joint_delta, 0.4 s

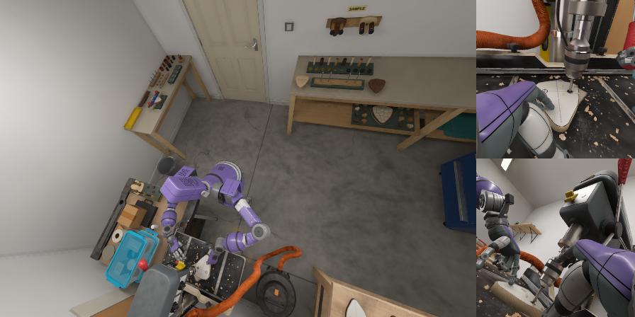R joints 59 36 -26 108 102 -35 -45, 546 -31 279, 39 73 -55, 26 49 83, 96, tips 15 -12 123, 21 106 124, 4 106 125, -12 107 121. L joints 140 62 -119 127 55 -41 107, 506 117 224, 7 -58 -81, -98 -19 5, 57, tips 15 2 124, 15 -96 125, 6 -43 74, -10 -40 66. Torso joints 418. Base. Camera 180 548 1553, -30 -31 -90, -31 93 -21

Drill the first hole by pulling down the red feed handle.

R510493497476501494497500t500500500i500500500m500500500r496497501 L499496498494508502496501t500501500i499500501m500500500r500499500 B500500500
